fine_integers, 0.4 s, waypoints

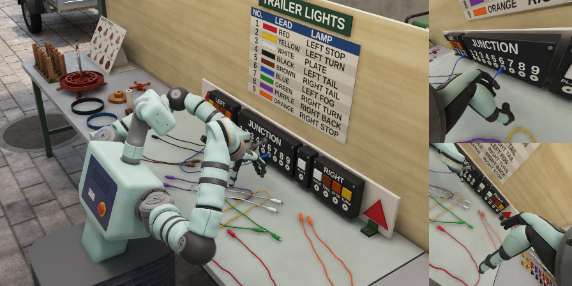R 310 -386 1141, 0 0 -100, 100 0 0, 81, tips 13 -10 103, 18 89 104, 3 90 105. L 633 -58 907, 40 -32 -86, -50 -86 9, 23, tips 14 -15 90, 14 -64 92, 5 -37 63. Base. Camera -393 -1303 1918, 47 73 -50, 84 -54 0
30989,-38556,114149,-22207,-22213,20,8060,1260,-1034,10330,1784,8897,10429,338,8961,10529,63335,-5774,90711,27483,-6997,7083,2258,1370,-1508,9024,1373,-6386,9174,503,-3666,6265,0,0,0

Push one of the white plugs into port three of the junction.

30958,-38555,114161,-22208,-22218,18,8060,1258,-1031,10331,1785,8895,10429,337,8960,10529,58472,-12879,89305,25903,-11169,6558,2241,1363,-1511,9016,1376,-6381,9180,502,-3659,6308,2,1,-1
